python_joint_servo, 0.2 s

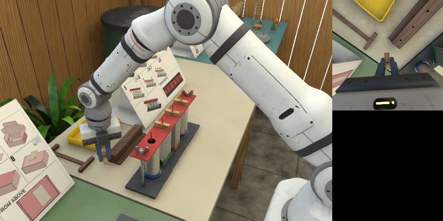R joints -2 47 90 0 43 40, 655 19 68, -1 0 -100, -62 -78 1, 14. Torso joints 545. Base. Camera 150 509 686, 42 -72 -55, -86 -51 1
arm.servo_j([-0.031, 0.825, 1.574, 0.001, 0.752, 0.705])
arm.gripper.move(0.014)
torso.move(0.545)
base.move(0.000, 0.000, 0.000)

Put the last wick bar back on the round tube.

arm.servo_j([-0.028, 0.789, 1.587, 0.001, 0.773, 0.685])
arm.gripper.move(0.000)
